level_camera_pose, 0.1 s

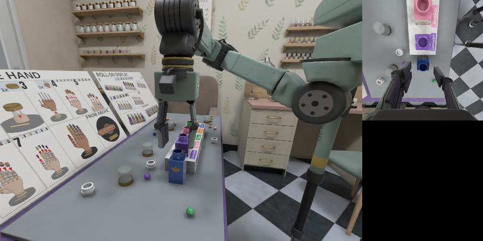R -7 144 341, 0 100 0, 98 0 -22, 52. Base. Camera 263, 0 28 96, 100 -1 0
R498536335500600500598500478052 B500500500

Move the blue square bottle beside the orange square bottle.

R499538335500600500597500477052
